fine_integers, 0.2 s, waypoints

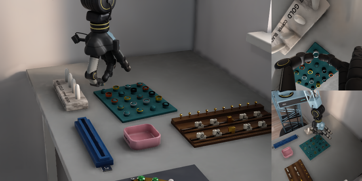R 560 155 827, 3 3 -100, 63 77 4, 13, tips 0 -21 158, 30 120 161, 0 15 160, -30 120 161. Base. Camera 376 -1213 1390, 19 90 -40, 98 -21 0
55996,15537,82670,10474,29452,599,1303,0,-2142,15826,3034,11978,16142,0,1491,16042,-3034,11978,16142,0,0,0

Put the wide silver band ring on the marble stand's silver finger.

52773,17909,84755,10468,29472,573,991,0,-2004,15790,3034,12072,15963,0,1307,15976,-3034,12072,15963,0,0,1
